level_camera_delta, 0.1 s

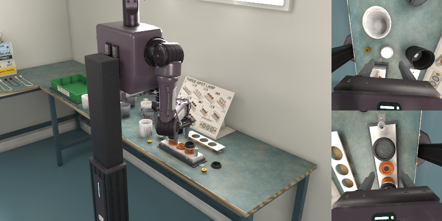R 86 921 1747, 0 100 0, -76 0 -65, 69. L -24 887 1930, 0 100 -1, 76 0 65, 71. Base. Camera 1018, 0 40 92, 100 0 0

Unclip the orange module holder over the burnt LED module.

R500507501 L500500500 B500500500
